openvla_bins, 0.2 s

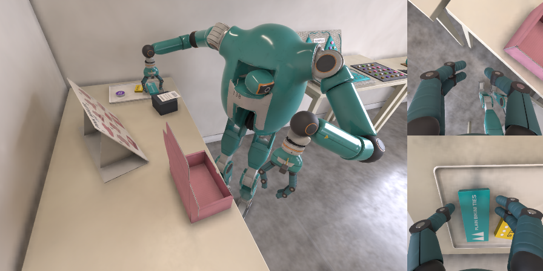R -325 -303 1335, -4 76 65, -93 20 -30, 75, tips 0 -47 146, 12 45 147, -12 45 147. L 225 172 674, -23 87 43, -83 -40 38, 33, tips 0 26 145, 12 -24 146, -12 -24 146. Base. Camera 699, 4 -75 -66

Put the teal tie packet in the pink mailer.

128 133 132 128 128 127 152 128 128 128 128 128 128 128 128 128 128 128 128 128 128 128 66 128 128 128 128 128 128 128 128 128 128 128 128
